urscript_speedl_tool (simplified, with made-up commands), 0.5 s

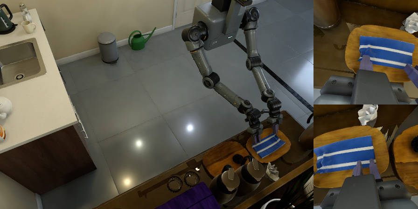R 707 1379 704, 27 82 -50, -88 0 -47, 24. L 853 1363 777, 26 83 -49, -89 0 -46, 0. Base. Camera 2276, 1 81 59, 100 -2 0

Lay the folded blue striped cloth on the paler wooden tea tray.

right: speedl(in_tool([-0.027, -0.018, 0.034, -0.01, 0.02, 0.01]), a=5)
right: rq_move(190)
left: speedl(in_tool([0.000, 0.000, 0.000, 0.00, 0.00, 0.00]), a=5)
left: rq_move(255)
set_base([0.000, 0.000, 0.000])
